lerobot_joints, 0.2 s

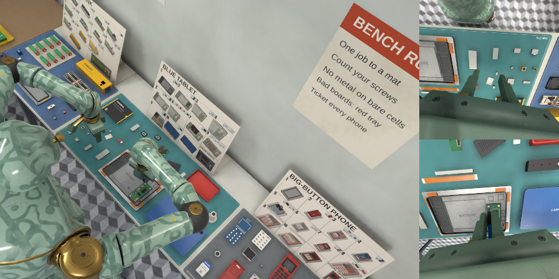R joints 90 24 -97 106 110 -99 -75, 428 -61 73, 0 0 -100, 15 -99 0, 11. L joints 84 52 -89 122 110 -104 92, 406 210 85, 0 0 -100, 18 98 0, 43. Torso joints 296. Base. Camera 57 -499 1282, 48 27 -84, 68 -72 15
{"right_j1.pos": 90.4, "right_j2.pos": 23.7, "right_j3.pos": -97.2, "right_j4.pos": 106.5, "right_j5.pos": 109.6, "right_j6.pos": -98.8, "right_j7.pos": -74.5, "right_grip.pos": 10, "left_j1.pos": 84.1, "left_j2.pos": 52.3, "left_j3.pos": -88.6, "left_j4.pos": 122.2, "left_j5.pos": 109.7, "left_j6.pos": -104.1, "left_j7.pos": 92.5, "left_grip.pos": 39, "t1.pos": 296.5, "forward.pos": 0.0, "left.pos": 0.0, "turn_left.pos": 0.0}

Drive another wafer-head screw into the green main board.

{"right_j1.pos": 87.6, "right_j2.pos": 24.1, "right_j3.pos": -93.9, "right_j4.pos": 106.4, "right_j5.pos": 109.3, "right_j6.pos": -102.3, "right_j7.pos": -103.3, "right_grip.pos": 0, "left_j1.pos": 84.1, "left_j2.pos": 52.3, "left_j3.pos": -88.6, "left_j4.pos": 122.2, "left_j5.pos": 109.7, "left_j6.pos": -104.1, "left_j7.pos": 92.5, "left_grip.pos": 39, "t1.pos": 296.5, "forward.pos": 0.0, "left.pos": -0.1, "turn_left.pos": 0.0}
